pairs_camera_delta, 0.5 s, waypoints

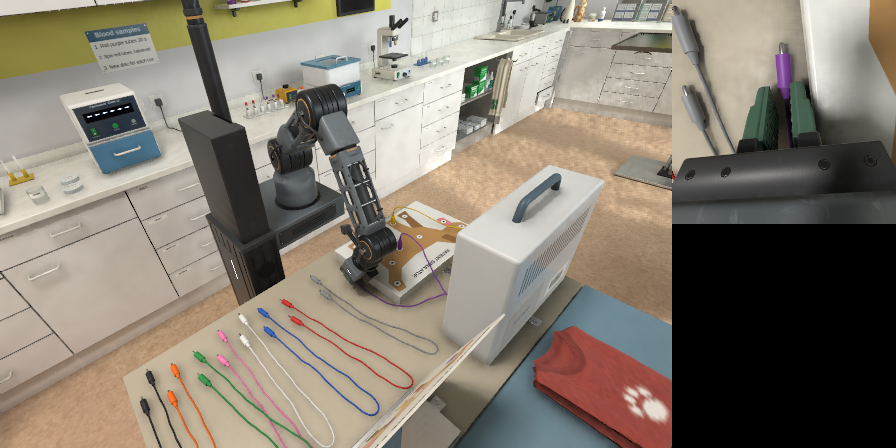R 47 142 955, -25 50 83, 76 -42 49, 15. Base. Camera 699, -8 -81 -58

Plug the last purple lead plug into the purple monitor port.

position x=+0 y=+3 z=+2 rotation rx=+0.0 ry=+0.0 rz=-0.1 grip=-15 | base forward=+0 left=+0 turn_left=+0.0
